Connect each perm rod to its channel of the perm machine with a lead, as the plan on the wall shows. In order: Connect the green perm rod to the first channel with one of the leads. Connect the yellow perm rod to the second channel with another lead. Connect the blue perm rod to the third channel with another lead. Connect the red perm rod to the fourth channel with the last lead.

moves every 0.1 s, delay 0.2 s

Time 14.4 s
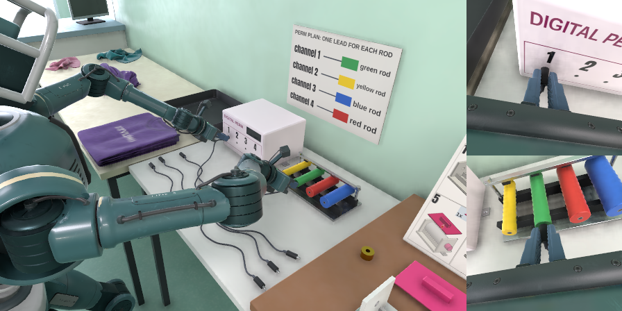C532 R548656460567559545556500417012e502595367 L491657536566559547558500419012e389590508

R503500502 L502500501
R499500500e501497498 L499500499
R499499499
L499499499
R499499500
hold
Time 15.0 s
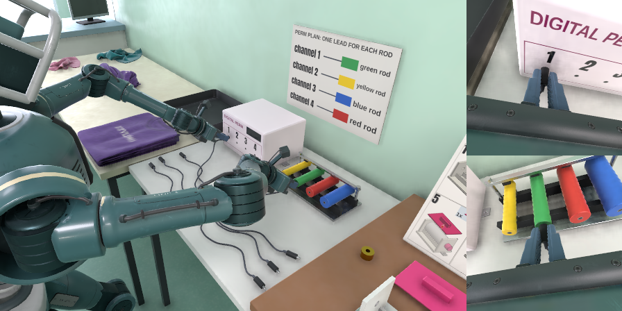C532 R548656460567558546557500418012e502595367 L491657536566558548558500419012e388591509

R499499500500500500516 L499499499500500500516
hold
hold
hold
R500499499 L499499500
R496493495500503500500 L495493498500497500500
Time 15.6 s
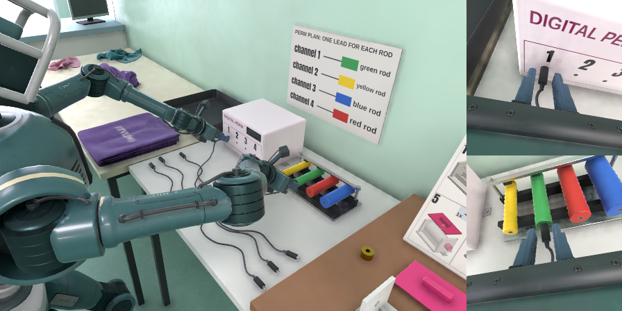C532 R547655460567558546557500418028e502594367 L491656535566558548558500419028e388591509

R493485491500506500512 L490485495500494500512
R492483485500509500500 L486483494500490500500e493489502
R494487480500511500500 L485487495500487500500e498489500
R497494475500514500500 L485494497500484500500
R499500471500516500500 L485500498499482501500
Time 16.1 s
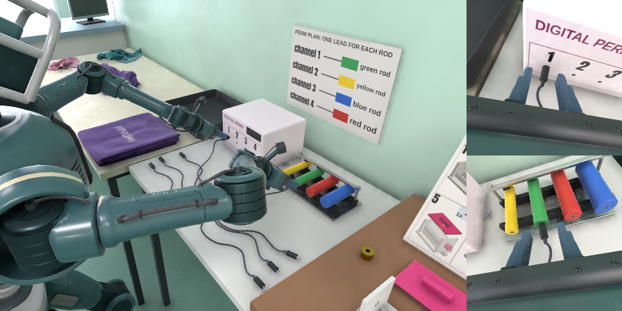C532 R545650456570558541550500413040e503591364 L487651533562558553565500424040e386588510

R499502470500518500500e501499496 L484503498499481500500
R498504470499518500500e501500500 L483505496500481500500
R497505471499518501500e500501501 L482505495500480501500
R495505471500518501500 L482504493500480501500
R493504471500518500500 L482504491500480500500
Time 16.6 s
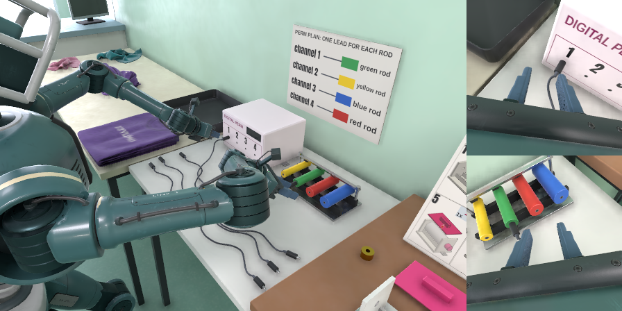C532 R543650441579558519523500403040e504591362 L479651532542559569586499449040e389588508

R491504471500518500500 L480505489500480500500
R489504472499518500500 L480504487500480500500
R487504472499519500500 L479504484500480501500
R485504472500518500500 L479504482500480501500
R483504473500518501500e500502500 L479504481500480500500
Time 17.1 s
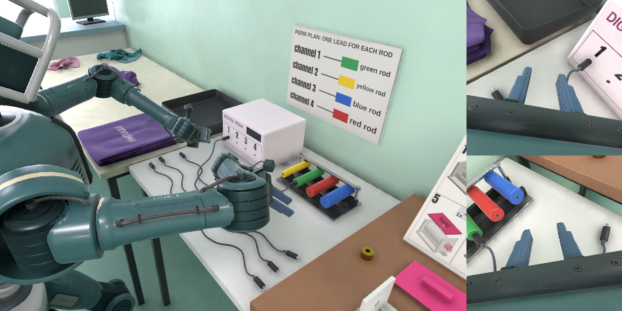C532 R539652425580559492490500401040e504593361 L468653526513559580599499484040e396591505

R482504473500518501500e499496504 L479504478500480500500e515507491
R481504475499518500500e499495504 L480504477500481500500e514501491
R483503478499515500500e499495505 L483503479500484501500e515496490
R486503483500512501500e499494504 L486503483500487501500e512495492
R493501491500507500500e499495502 L493501491500492500500e506496496
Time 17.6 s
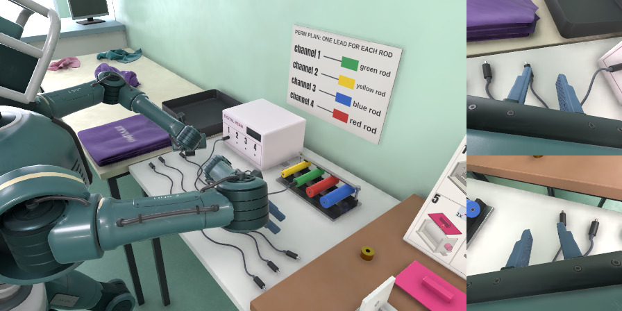C532 R530654411573559466457501410040e503593362 L457655515484559579598499520040e404594501

hold
L500500500
R500500500
R501501499500500501490 L500501501500499500490
R508505496500501500500 L498505508500493500500
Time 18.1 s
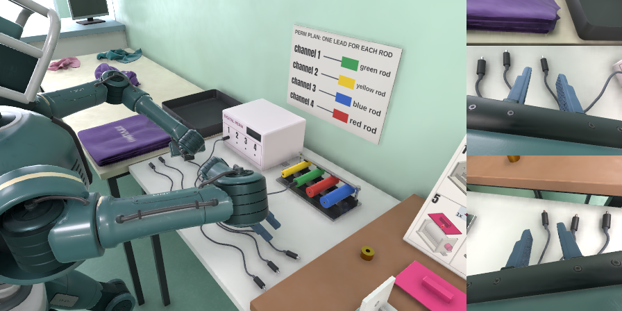C532 R526655406569559458448500415040e503592363 L454656510474559576595500533040e407593499

R515509492500502500500 L497509516500486500500
R518511489500502500500 L497511519500483500500
R519513489500502500500 L497513519500483500500
R517515490 L496515517500487500500
R514516492500501500500 L495517514500492500500
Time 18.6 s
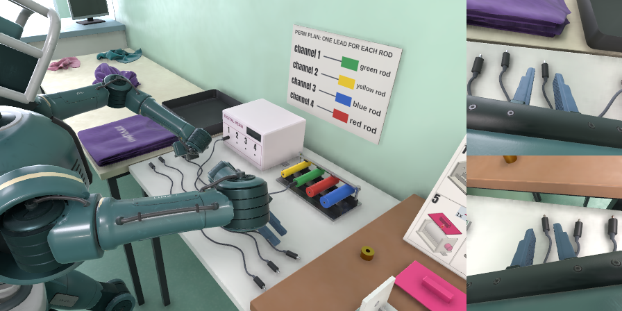C532 R532658403567560456446500416030e504593361 L453659516461559571587500548030e409596498

R509516494 L495516509500496500500
R505514496 L497514506500498500500
R502508499 L499508503
R500503500
L499502500
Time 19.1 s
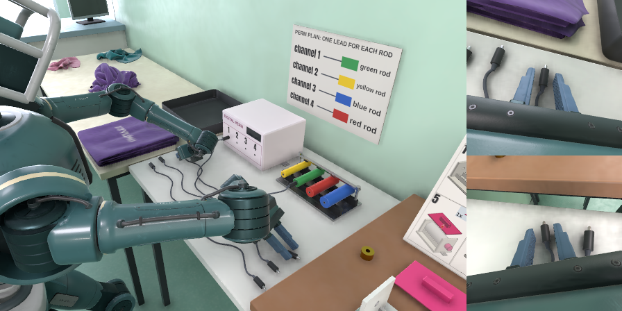C532 R538666399567559455444500417030e504597359 L450668522451559564579500561030e410602495

R500501500500500501496 L500502500500500500496
hold
R500501500 L499502500
R500501500500500500500
R500501500500500500474 L499502500499500500474
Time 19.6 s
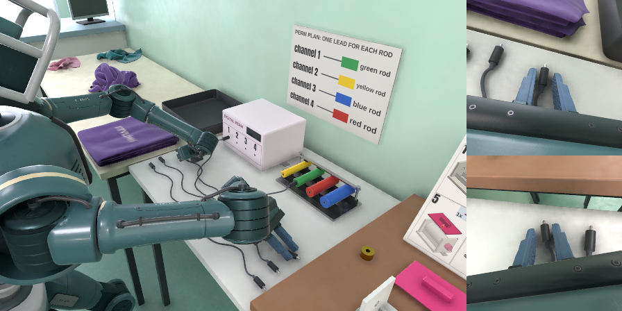C532 R539667399567560455444500417026e504598359 L450668522451559564579500561026e411603495

hold
hold
hold
R499500500 L499501500
R497493501 L501494498
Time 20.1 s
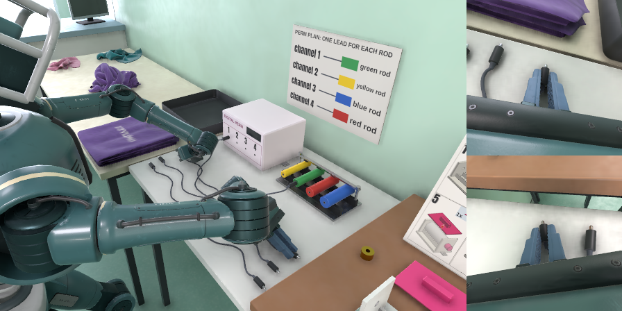C532 R539667399567560455444500417012e504598359 L450668522451559564579500561012e410603495

R496485503 L502486496
R495480504 L504480495
R495482503 L504482494
R497489502 L503489496
hold
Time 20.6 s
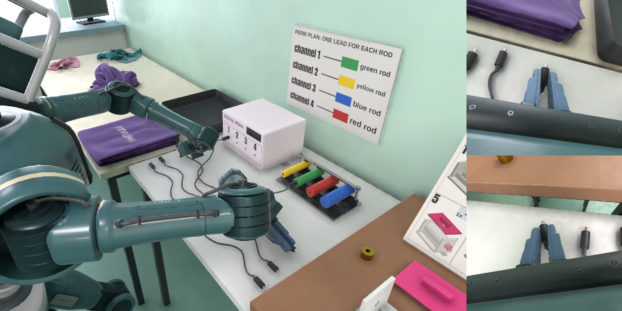C532 R536661400567560455444500417012e504595359 L451662521451560563579500561012e410600496

hold
hold
R500498510500495500500 L505497503500507500500
R501496519500490500500 L511495505500514500500
R501494525500487500500 L514494506500518500500
R501494528500485500500 L515494506500519500500
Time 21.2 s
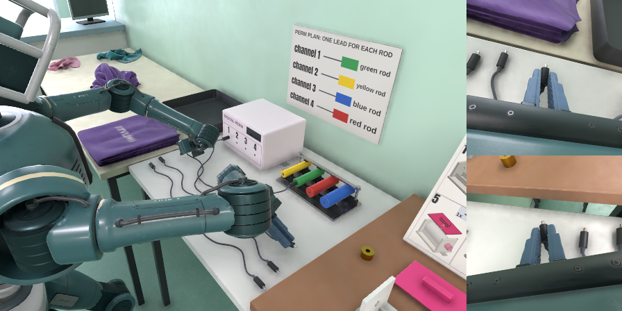C532 R536659402568560457446500416012e504593359 L453660520453559565581500558012e410598496

R500494529500485500500e498491510 L516494507500520500500
R500493528500485500500 L516493506500520500500
R499493528501485500500 L516494504500520500500
R498495528501485500500 L517494503500519500500
R498495529500485500500 L517495501499519500500
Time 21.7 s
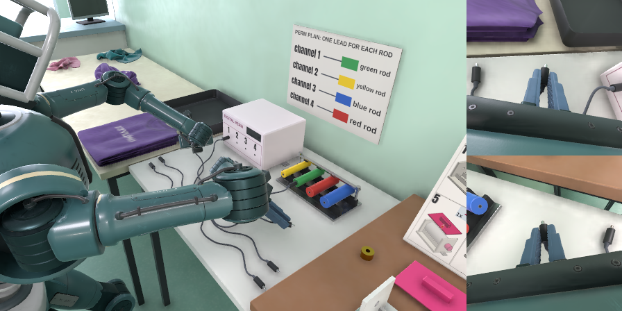C532 R536655417577560476470500405012e503590364 L461656524479559578596500526012e407592499

R497495530500485500500 L517495499499520499500
R496495529500486500500 L517496498500520499500
R495496529500485500500 L517495497500520500500
R495497529500485500500 L516496496500520500500e491491505
R494497528501485500500 L515497495500520500500e490491505
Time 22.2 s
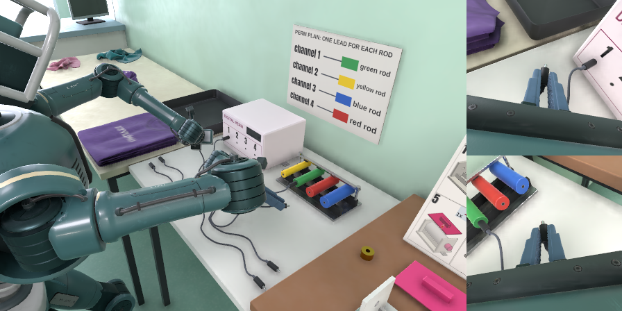C532 R535652432580560497497500400012e502588368 L470654524508560580599500490012e402588502

R492498528501485500500e497496507 L515498492500520500500e490493505
R491499528500485500500 L514499491500519500500
R491499529500486500500 L514499490500519500500
R491501528500486500500 L513501490499520500500
R493502527500485500500 L514502490499520500500
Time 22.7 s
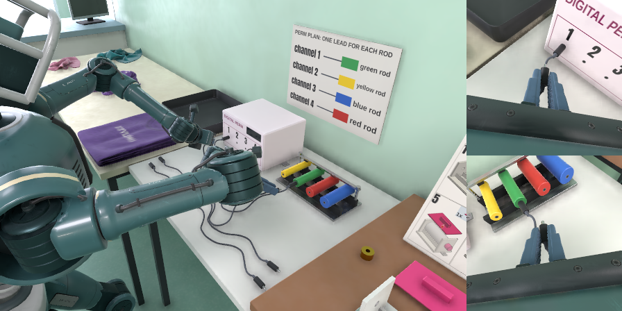C532 R531651448578559520525500403012e500586371 L478652521537559572589500454012e396584505

R495503526501485500500 L515503493500519500500
R501507523501487501500 L516507497500518500500e496501502
R506510519500488500500 L517510502500516499500
R509509514500491500500 L515509504500511499500
R509507509500495500500 L510507505500506500500
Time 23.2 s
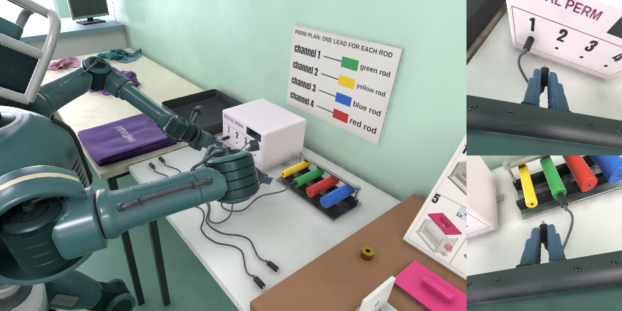C532 R528653462570560539549500413012e499588374 L486654517559560554567501426012e392584507

L505503503500503500500
hold
L500500500
hold
R502500501 L501500501
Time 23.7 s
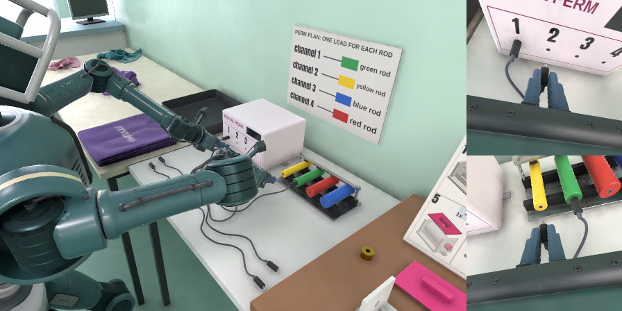C532 R531656466566560545556500417012e499590375 L491657519565559547558500419012e392586507

R506500505 L507499504
R511501509 L513499507
R513501510e496500510 L514500509
R512500509e495499509 L513501509
R511499508e496501507 L511500508
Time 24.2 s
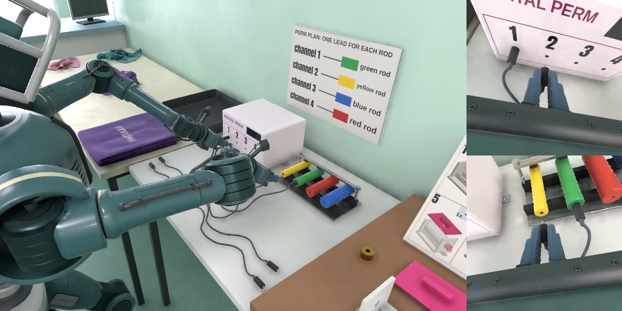C532 R535656469566560545556500417012e498591376 L495656521565559547558500419012e394587506

R510500507e497505506 L510499506
R509500507 L509499506
R510501507 L510499507
R509501506 L509499506
hold
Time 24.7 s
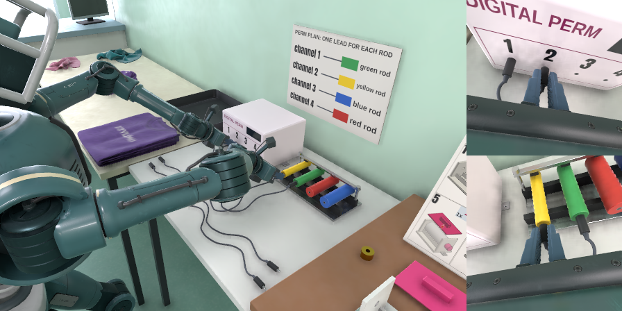C532 R539655472566560544556499417012e496592380 L499657524565560547558500419012e398587504

hold
R502500502 L502499501
R499500500 L499499499e499498501
R498500500 L499499499
L499499499
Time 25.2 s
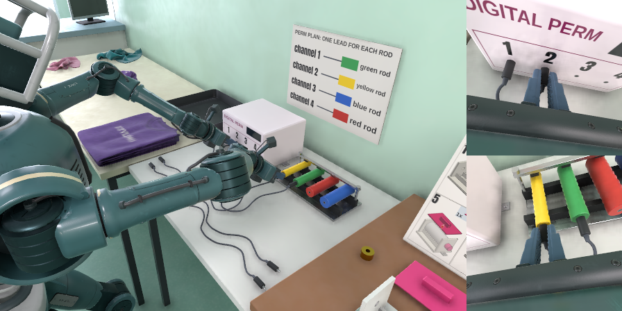C532 R539656472566560545556500417012e496592380 L499657525565560547558500419012e399587504

R499500500
hold
R499500500500500500516 L499499499500500500516
hold
hold
hold
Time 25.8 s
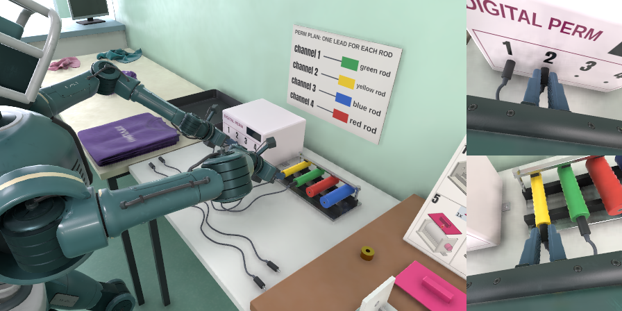C532 R539656472567560545556500417018e496592380 L499657524565559547558500419017e399587504

R500499499 L499499500
R496492495500503500500 L494492497500497500500
R493484490500506500512 L489485495500494500512
R492483482500509500500 L483483495500491500500
R494487473500512500500e504485491 L478487496499487500500
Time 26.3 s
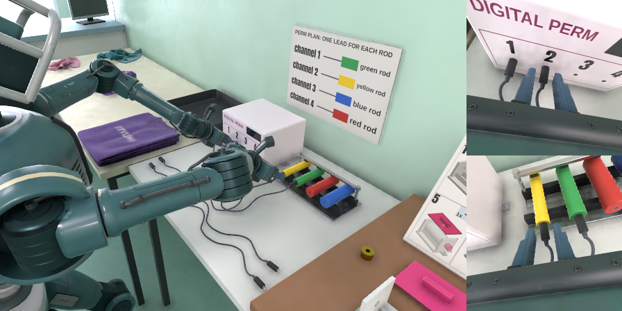C532 R538653471568560543554500416029e497591379 L497654523564559549561500421030e398586504

R497493465500515501500 L473494498499484500500e494493502
R499499459500518501500 L470500499500482500500e497496501
R499503456500519501500 L468504500500481501500e500499500
R498505456500520500500 L468505499499480501500
R496505457499520500500 L468505497499479501500
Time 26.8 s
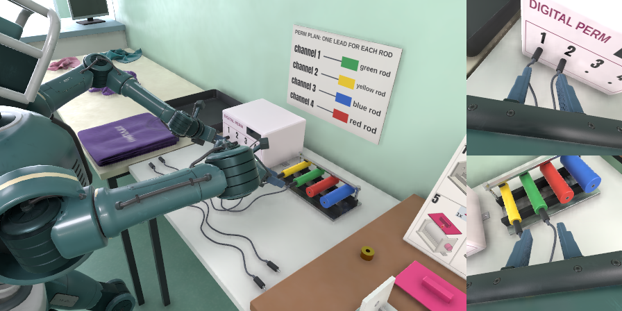C532 R535649453576560524530501405040e499585373 L484650522549560564580499440040e394582506

R493505458499520500500 L468505494500480500500
R491504458499520501500 L467505491500480500500
R489505459500520501500 L467505490500480501500e505503498
R487505459500520501500 L466504488500480501500e508502496
R485505460499520500500 L466505485499480501500
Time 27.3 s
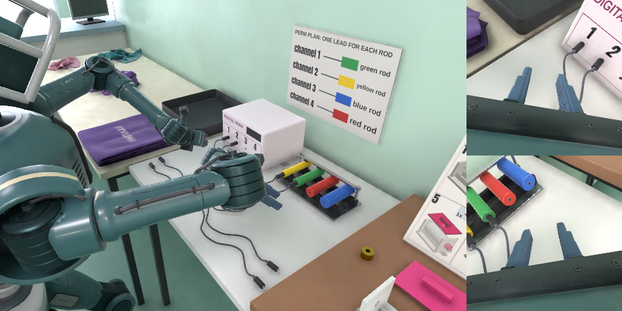C532 R532651431579561496495501400040e502586368 L466652518522561576596499473040e395584506

R483504461499520500500 L465505483499480501500
R480504461500520501500e502505493 L465505482500479500500
R478504462500520501500e502505492 L466504479500479500500
R478505463499520501500 L467504478499481501500
R480504469499517501500 L472504480499484501500
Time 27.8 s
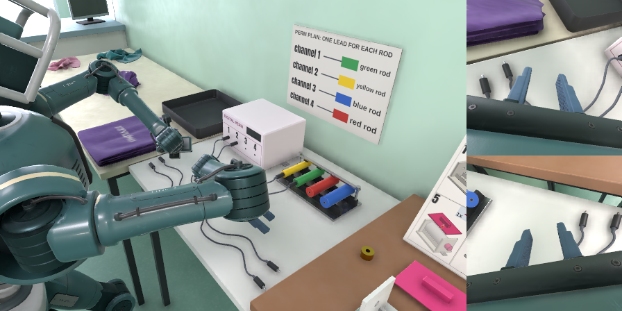C532 R523653410572562469460501408040e503588363 L448655509493561579600499510040e397586505

R484503476500513500500e499488502 L478503484500487500500e505503498
R491502486500508500500e498485506 L488502491500492500500e506498497
R497500496 L496501497
hold
hold
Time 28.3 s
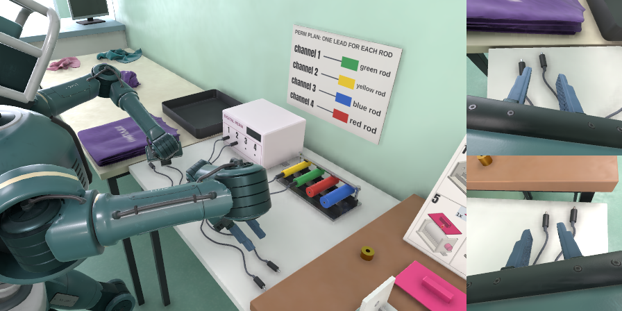C532 R515655397563562453440501420040e504587361 L437656501475562574595500532040e399589504

R507505496500505500490 L497505510500493500490
R514510491500509500500 L495510519500485500500
R517514489499511500500 L494513523500482500500
R516515489500510500500 L493514522500484500500
R514516490500508500500 L493516519500488500500
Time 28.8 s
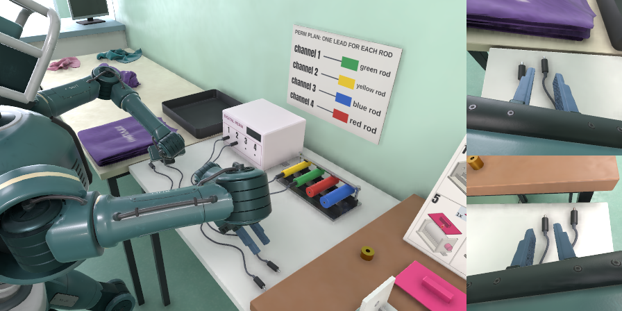C532 R519657395559562447433500426030e504588361 L435659506465562570589500545030e399591504

R512518490500505500500 L493518515500491500500
R508517493500502500500 L495517510
R504513496500501500500 L497513506500499500500
R501507499 L499508502
R500503500
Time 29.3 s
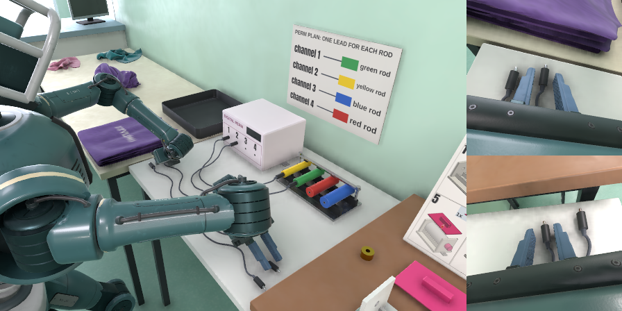C532 R525666390552562441425500434030e504594359 L432667514453562563580500560030e397597505

hold
R500503500500500501496 L499503501499500500496
hold
hold
R499503499500500501474 L499503500500500500474
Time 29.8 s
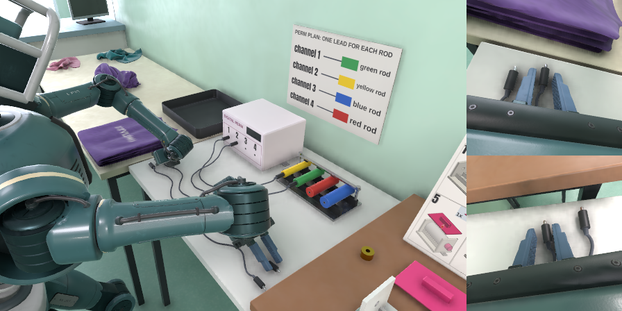C532 R526667390553561441425501434026e504595359 L432668514453562563580500560026e397597504

hold
hold
L500503502499500500500
R499502499 L501502501
R498495501 L502495499
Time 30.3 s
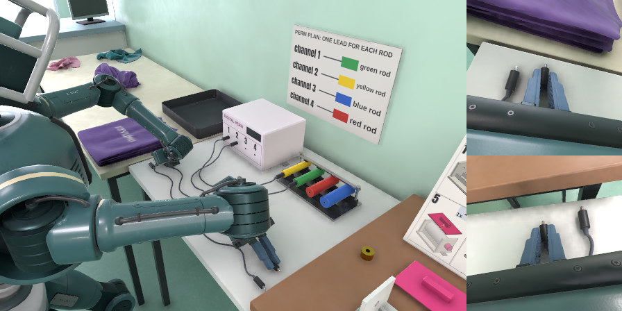C532 R526667390553561441425501434012e504595359 L432668514453562563580500560012e397597504

R496487503 L504487497
R496481505 L504481495
R496481505 L504482494e506484498
R497489503e500493502 L503489497
R499496501e499495503
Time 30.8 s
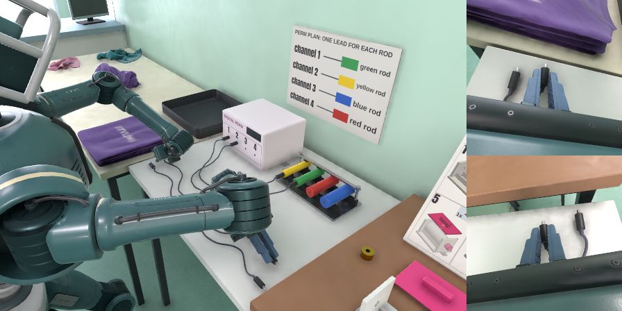C532 R524661392552562441425500434012e504592359 L433662513453562562580500560013e397595505

hold
hold
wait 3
R499500500
hold
hold
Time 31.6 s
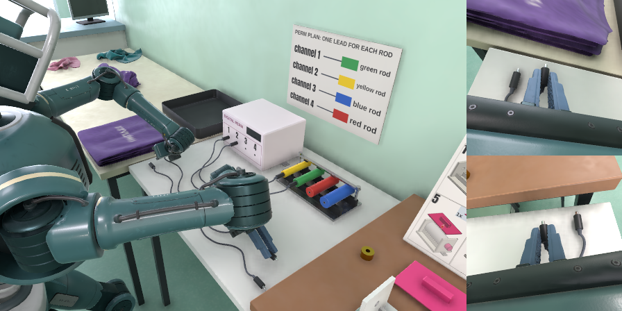C532 R524659392552562441425500434012e504590360 L434661512453562563580500560013e399591504

hold
R507498504500494500500 L509497501500506500500
R514496509500488500500 L519495503500513500500
R518494512500484500500 L525494504500517500500
R519493514500483500500 L527494505500519500500
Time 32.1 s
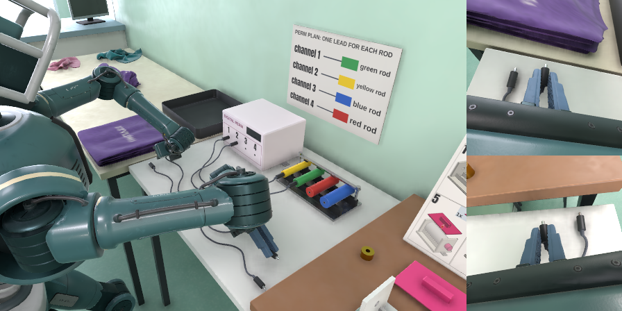C532 R525659393555562444429500430012e504590360 L436660513457562565583500555013e399591504

R519493514500482500500 L528493504500520500500
R519493514500482500500 L529493503500520500500
R518494515500482500500 L529494502500520500500
R517494516501482500500 L529494501500520500500
R515494516501482500500 L529494499499520500500
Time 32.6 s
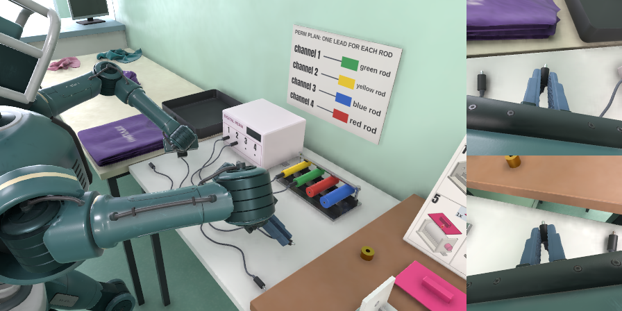C532 R535655401570562464455499411012e504585357 L451656515482562576597500523013e402587502

R514495516500482500500 L530494497499520499500
R513495517500482500500 L530495496500520499500
R512496517500482500500e500493492 L529496495500520500500
R511496517500482500500e500493491 L528496494500520500500
R510496517501482500500e500494490 L528497493500520499500
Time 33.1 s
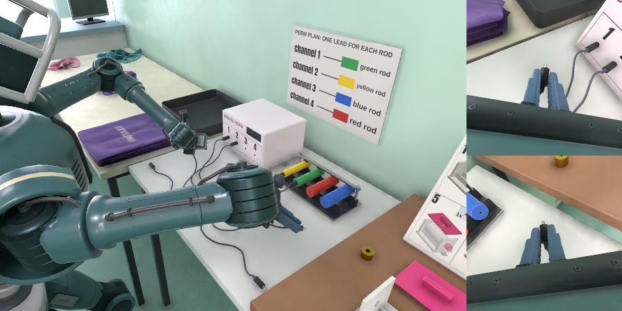C532 R543652410578562489487500401012e505582352 L467653514511562578599500486013e402583502

R509498516501482500500 L527498491500520500500
R507499516500482500500 L526499489500520500500
R506500516500482500500 L526500488499520500500
R505500516501482500500 L526501488499519500500e501497499
R506502516501482500500e501509486 L526501490500519499500e501497499
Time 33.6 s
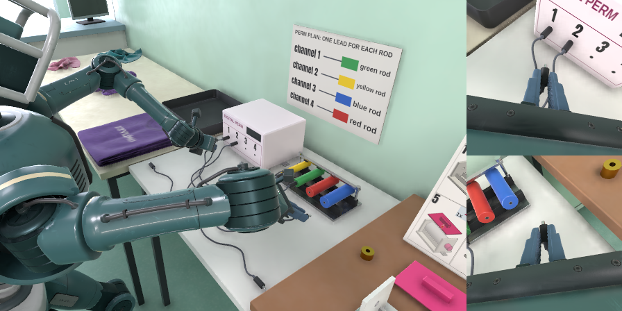C532 R548651419577562516520500402012e505579347 L482652510538562568587501451013e402581502

R508504516500483500500e501510488 L525503492500519499500
R511508515500484500500e501509495 L523507497500518500500
R512509515500486500500e501510497 L521509502500516500500
R511509512500490500500e501512498 L516509504500511500500
R509507508501494500500e501511501 L511507504500506500500
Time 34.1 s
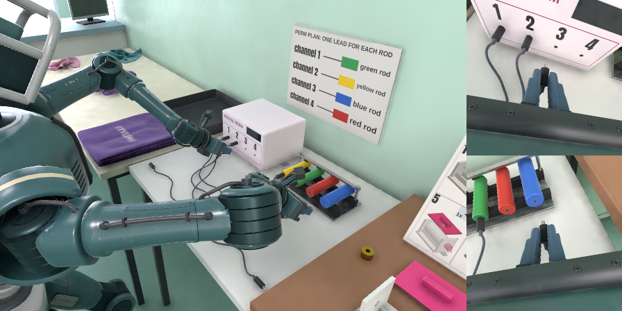C532 R553653428568562539550500413012e506582342 L495654506559562551565500424013e402581501

R505503504e500505499 L506503503
Re500501500
hold
R500499500
hold
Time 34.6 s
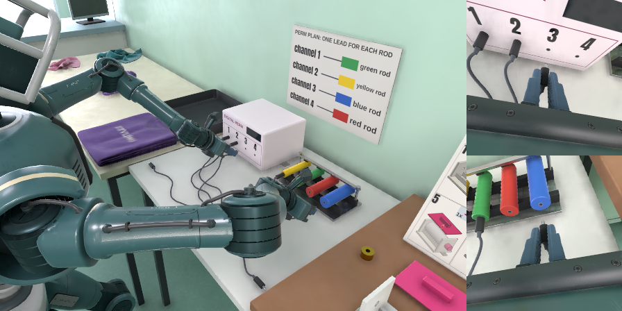C532 R556656431565561544556500417012e506587342 L499656508563562546559500419013e403584501

hold
R507500505 L506501503
R513500509 L512501507
R515501510 L514501509499501500500
R514500509 L513500508
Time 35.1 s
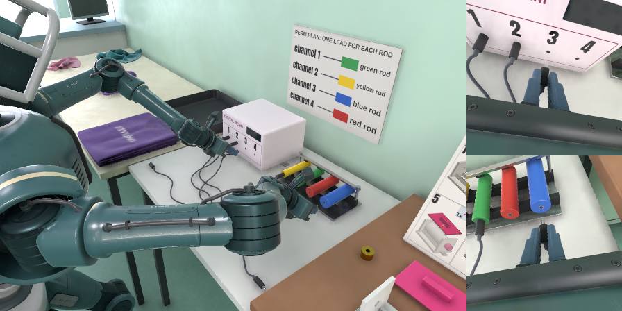C532 R558655432565561544556500417012e506587343 L501657509563562546559500419013e404584501

R512499508 L511500507
R510499507 L510500507
R509500506 L510500506
R510500507 L510500506
R509500506 L509500505
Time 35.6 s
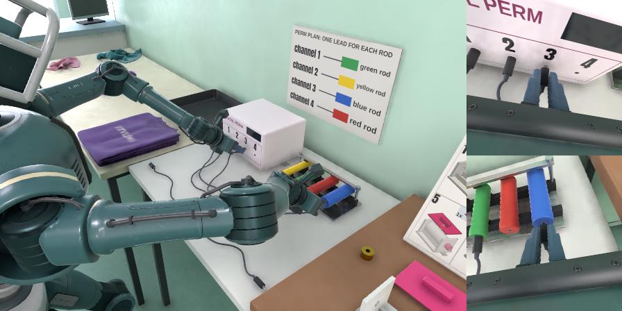C532 R563655436565562544556500417012e506588349 L506657513563563545558500419013e407586499

R506500504 L507500504501500499500
L506500503
hold
L505500503
R502500502 L502500501
R499500500 L499500499
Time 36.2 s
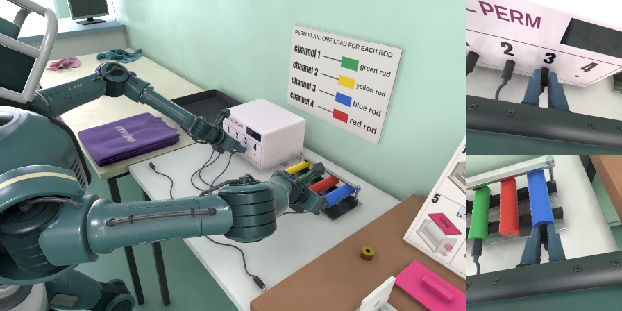C532 R564655436565562544556500417012e505588351 L507657514563563546559500419013e408586498

R498500499 L499500498
R498499499500500500500
hold
hold
R498500500500500500516 L499500499500500500516
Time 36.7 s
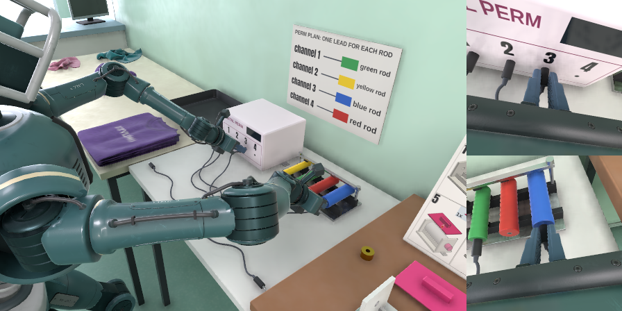C532 R564656436565561544556500417012e506588350 L507657514563562546559500419013e408586499

hold
hold
hold
R500498499 L499498500e501495499
R496492495500503500500 L494492498500497500500
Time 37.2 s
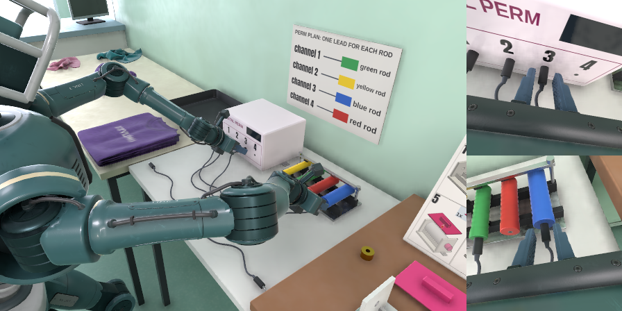C532 R564655436565562544556500417028e506588350 L507657513564562546559500419029e408586498

R491485491500506500512e500488494 L488485495500494500512
R486483486500509500500e499485490 L480483495499491500500
R483486481499512500500 L473487496499487500500
R481494477499515500500 L467494498500484500500
R479499474500518501500 L462499500500482500500e493493504
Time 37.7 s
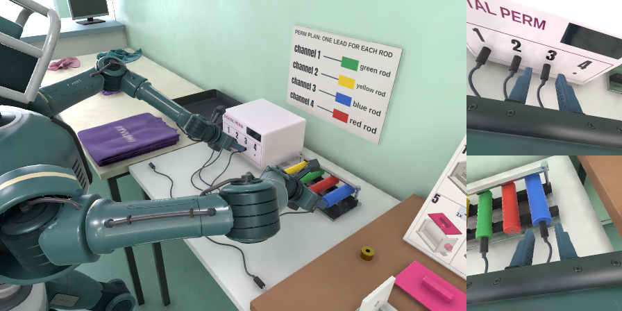C532 R560650433569562539549500413037e506584347 L502652512560562551565500424041e405582499

R477503472500519501500 L459504500500481501500e495495503
R476504472500520500500 L459505499500480501500e497499502
R475506473500520500500 L458506497500480501500e497502502
R473506474500519501500 L459505496500480500500e500502500
R471505473499520501500 L459504493500479500500
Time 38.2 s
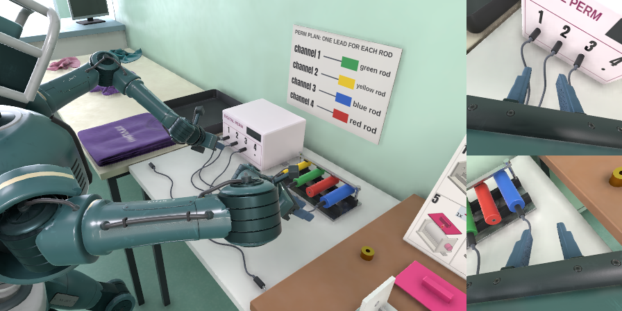C532 R548650419577562515519501402040e506582344 L482651510540563567586499449041e402579502

R469505474499520501500 L458504491500479501500
R467505475500520501500 L457505489500479501500
R465505475500520500500e500506511 L457506487500480501500
R464505475499520500500e500505512 L458505484499480500500
R462505475499520501500 L457505482499479500500
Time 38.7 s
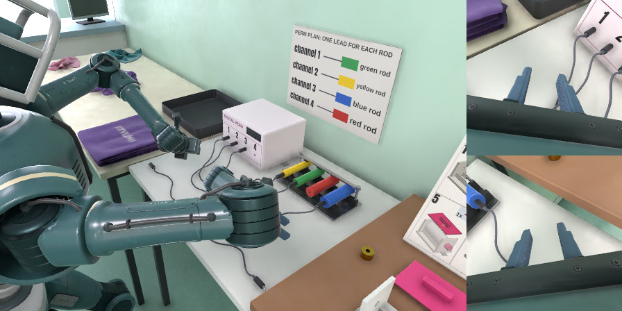C532 R533652404577563488484501401040e506585346 L460653506513563577599499484041e401581502

R459506477500520501500 L457505480500479501500
R459505478500519501500e499503516 L458505479500480501500e501512500
R464504481499517501500e498495518 L464504481500483501500e502509499
R472502485499514501500e498493515 L472503485500487500500e503502498
R483503492e499497508 L485502491500492500500
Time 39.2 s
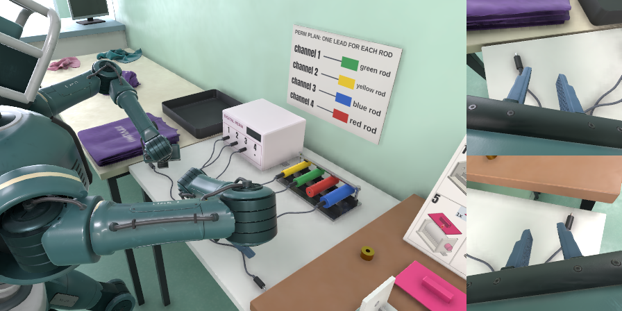C532 R512655391567564462450501413040e505589352 L438656495485564576598500520041e401586503

R494501497500503500500
hold
hold
R508505495500507501490 L497505509499493500490
R516509489500515501500 L494509518500486500500
